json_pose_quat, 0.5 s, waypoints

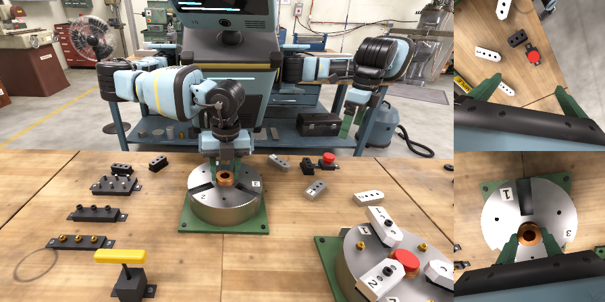R 538 -35 99, -1 0 -100, -5 100 0, 47. L 411 347 170, -1 0 -100, -70 72 1, 110. Base. Camera 1016 -58 480, -84 5 -54, 5 100 2
{"right": {"position": [0.538, -0.035, 0.099], "rotation": [0.006, 0.026, -1.000, 0.000], "gripper": 0.047}, "left": {"position": [0.411, 0.347, 0.170], "rotation": [0.002, 0.375, -0.927, -0.003], "gripper": 0.110}, "base": [0.000, 0.000, 0.000]}

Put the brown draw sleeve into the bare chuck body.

{"right": {"position": [0.537, -0.035, 0.092], "rotation": [0.005, 0.026, -1.000, -0.002], "gripper": 0.058}}
